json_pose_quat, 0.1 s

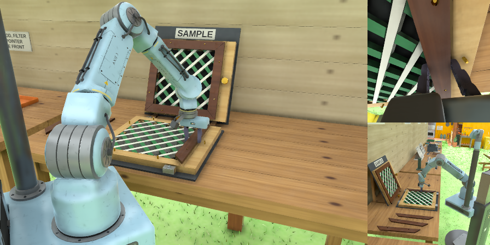R 494 282 49, 0 0 -100, 65 -76 0, 39. Base. Camera -24 -606 524, 45 81 -37, 87 -49 0
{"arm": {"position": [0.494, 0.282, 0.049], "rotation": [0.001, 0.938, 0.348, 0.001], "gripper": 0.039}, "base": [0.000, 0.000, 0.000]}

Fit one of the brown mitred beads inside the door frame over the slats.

{"arm": {"position": [0.494, 0.282, 0.045], "rotation": [0.001, 0.938, 0.347, 0.001], "gripper": 0.000}}
